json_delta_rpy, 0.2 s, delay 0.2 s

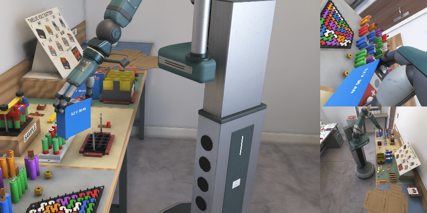R 11 601 1023, 21 12 -97, -36 93 3, 96, tips 17 -8 123, 21 112 119, 4 111 123. Base. Camera -921 1057 1431, 71 -60 -37, -63 -77 4

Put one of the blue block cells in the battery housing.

{"arm": {"position": {"x": 39.0, "y": -33.8, "z": 2.7}, "rotation": {"roll": 0.1, "pitch": 0.1, "yaw": -4.2}, "grip": 0.93, "thumb": {"thumb_x": -1.6, "thumb_y": -0.3, "thumb_z": 0.4}, "index": {"index_x": 1.3, "index_y": -0.6, "index_z": -0.2}}}
